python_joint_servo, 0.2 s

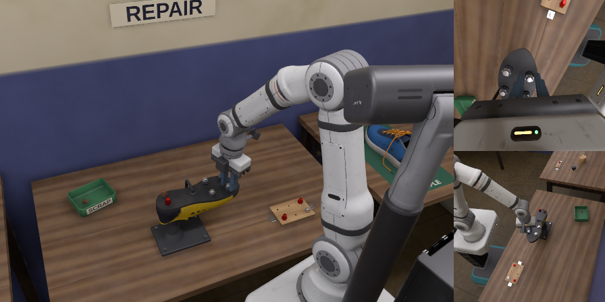R joints -4 13 126 0 41 -96, 459 30 193, 1 0 -100, -98 -18 -1, 23. Torso joints 497. Base. Camera -260 609 1057, 61 -48 -63, -58 -81 6
arm.servo_j([-0.075, 0.221, 2.199, 0.002, 0.709, -1.679])
arm.gripper.move(0.023)
torso.move(0.497)
base.move(0.000, 0.000, 0.000)

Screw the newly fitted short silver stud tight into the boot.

arm.servo_j([-0.076, 0.223, 2.196, -0.001, 0.714, -2.173])
